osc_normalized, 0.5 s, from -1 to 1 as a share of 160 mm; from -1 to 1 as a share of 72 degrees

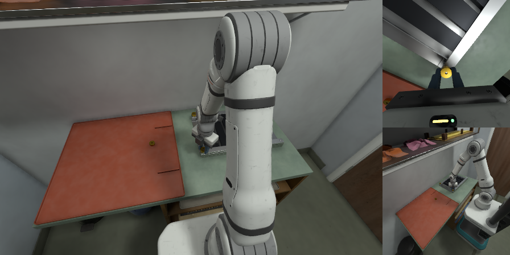R 455 -11 871, 0 0 -100, -80 -60 0, 25. Base. Camera 2 135 1519, 67 -13 -73, -19 -98 0

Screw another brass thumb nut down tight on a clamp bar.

[0.004, -0.002, -0.001, 0.000, -0.001, -0.811, 1.00, 0.000, 0.000, 0.000]
